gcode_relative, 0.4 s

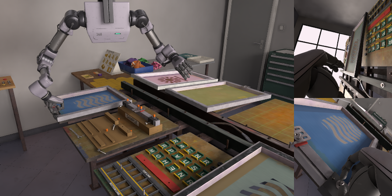R 210 -373 40, 1 0 -100, -55 84 0, 4, tips 16 33 109, 22 60 109, 5 44 74, -11 40 66, -27 38 59. L 427 413 282, 42 53 -74, -90 36 -26, 96, tips 15 12 123, 26 -105 124, 5 -106 125, -16 -106 122, -40 -102 103. Base. Camera 1662 -145 668, -90 23 -36, 25 97 0

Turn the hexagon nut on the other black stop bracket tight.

T1 G91 G1 X0.7 Y-0.3 Z0.2 A0.0 B0.2 C-16.1 S0.6
T1 M100 (thumb) -0.1 4.9 0.0
T1 M100 (index) 0.3 -5.8 0.1
